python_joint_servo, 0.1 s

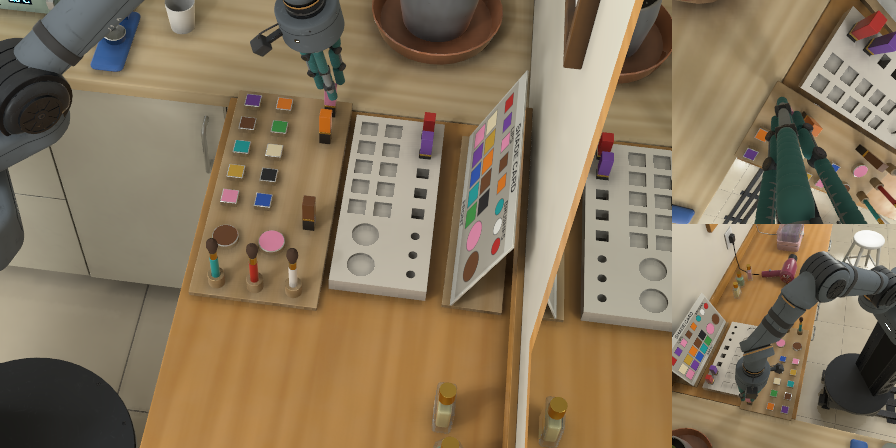R joints -17 1 52 85 -17 37 -35, 689 160 84, 21 -1 -98, 71 -68 16, 23. Torso joints 793. Base. Camera 237 -1028 1477, 21 54 -82, 94 -35 1
arm.servo_j([-0.291, 0.016, 0.911, 1.476, -0.290, 0.650, -0.612])
arm.gripper.move(0.023)
torso.move(0.793)
base.move(0.000, 0.000, 0.000)

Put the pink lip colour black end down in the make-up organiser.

arm.servo_j([-0.288, 0.016, 0.906, 1.474, -0.289, 0.656, -0.618])
arm.gripper.move(0.017)
base.move(0.000, 0.000, -0.001)
